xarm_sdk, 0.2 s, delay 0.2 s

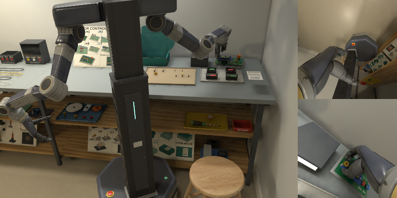R 296 -726 863, 1 0 -100, 90 -43 1, 33, tips 16 23 125, 24 71 125, 7 72 125, -10 41 63, -22 40 57. L 25 425 748, 26 -89 -38, 48 -23 85, 96, tips 15 12 123, 21 -106 124, 4 -106 125, -13 -107 122, -28 -104 102. Base. Camera -1228 220 1545, 83 -24 -50, -30 -95 -6
right.set_servo_cartesian([296.1, -726.5, 862.5, 179.7, -0.4, 64.6])
right.set_gripper_position(294)
right.move_thumb(15.8, 22.9, 124.5)
right.move_index(23.7, 70.8, 125.2)
right.move_middle(6.6, 71.5, 125.0)
right.move_ring(-10.1, 41.2, 63.3)
right.move_little(-22.0, 40.3, 56.6)
left.set_servo_cartesian([25.3, 424.9, 748.2, 114.2, 21.3, 25.6])
left.set_gripper_position(850)
left.move_thumb(15.0, 12.0, 123.1)
left.move_index(21.1, -105.7, 124.2)
left.move_middle(4.0, -106.2, 125.3)
left.move_ring(-12.5, -106.9, 121.5)
left.move_little(-28.1, -104.4, 102.2)
base.move(0.0, 0.0, 0.0)

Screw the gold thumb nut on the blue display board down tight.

right.set_servo_cartesian([295.9, -726.1, 869.5, 179.7, -0.3, 64.6])
right.set_gripper_position(288)
right.move_thumb(15.9, 23.0, 124.7)
right.move_index(23.6, 70.4, 125.2)
right.move_middle(6.5, 71.0, 125.1)
right.move_ring(-10.1, 40.9, 64.9)
right.move_little(-21.3, 39.8, 58.6)
left.set_servo_cartesian([25.2, 425.1, 748.2, 114.3, 21.3, 25.6])
